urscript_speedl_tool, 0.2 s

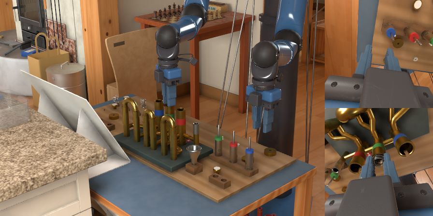R 4 653 1699, 0 100 0, -46 0 89, 21. L 278 655 1474, 0 100 0, -66 0 75, 28. Base. Camera 829, -1 37 93, 100 3 0

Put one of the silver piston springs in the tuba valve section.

speedl(in_tool([0.000, -0.001, 0.015, 0.00, 0.00, 0.00]), a=5) # right
rq_move(207) # right
speedl(in_tool([0.000, 0.000, 0.000, 0.00, 0.00, 0.00]), a=5) # left
rq_move(178) # left
set_base([0.000, 0.000, 0.00])
